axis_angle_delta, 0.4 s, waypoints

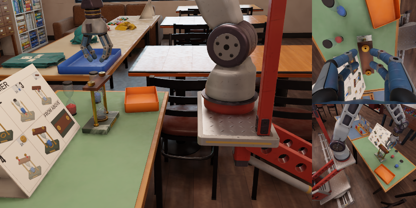R 742 -194 1046, -1 0 -100, -99 16 1, 28, tips 18 -22 146, 18 22 146, -18 22 146, -18 -22 147. Base. Camera 369 939 1337, 12 -91 -39, -99 -12 -3

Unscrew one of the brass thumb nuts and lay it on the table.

position: -0.7 -0.6 -3.6; rotation: 0.20 -0.71 -0.67 0.9; gripper: 2.8; thumb: 0.0 0.0 0.0; index: 0.0 0.0 0.0; middle: 0.0 0.0 0.0; ring: 0.0 0.0 0.0
base: 0.0 0.0 0.0
